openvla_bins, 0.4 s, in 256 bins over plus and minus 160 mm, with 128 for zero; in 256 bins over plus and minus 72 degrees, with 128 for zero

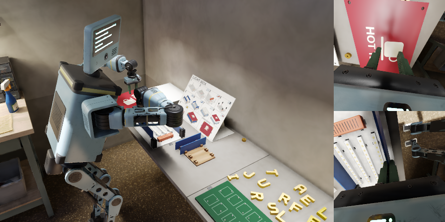R -151 71 1587, -1 86 51, -85 26 -46, 3. L -253 -146 1898, -1 86 52, -85 27 -45, 41. Base. Camera 1842, 1 -86 -51

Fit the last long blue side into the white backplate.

128 141 136 128 128 128 0 128 128 128 128 128 128 96 128 128 128
